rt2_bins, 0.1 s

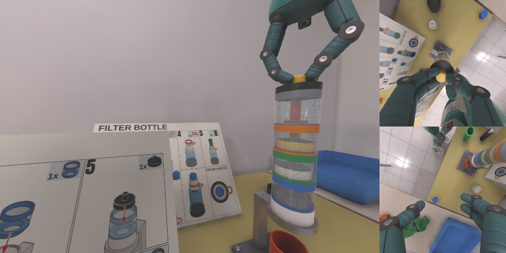R 301 -382 337, 0 0 -100, 80 60 0, 68, tips 0 -43 145, 12 42 146, -12 42 146. L 370 -205 349, 1 -1 -100, -80 -60 0, 9, tips 0 13 144, 12 -14 145, -12 -13 146. Base. Camera 195 -11 282, 99 -13 -7, -13 -99 0

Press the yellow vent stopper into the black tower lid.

0 128 128 128 128 128 128 116 128 128 128 128 128 128 128 128 128 129 128 128 128 128 128 255 128 128 128 128 128 128 128 128 128 128 128 128
